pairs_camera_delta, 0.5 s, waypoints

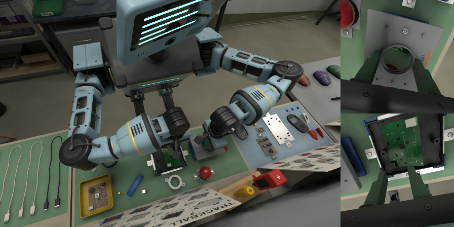R 13 133 686, -3 52 85, -96 22 -17, 36. L 165 129 702, -6 52 85, -28 -83 48, 57. Base. Camera 727, 3 -52 -85

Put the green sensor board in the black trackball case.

R: position x=-1 y=+1 z=-4 rotation rx=-0.4 ry=-1.1 rz=+0.4 | L: position x=+4 y=-1 z=+1 grip=-12 | base forward=+0 left=+0 turn_left=+0.0
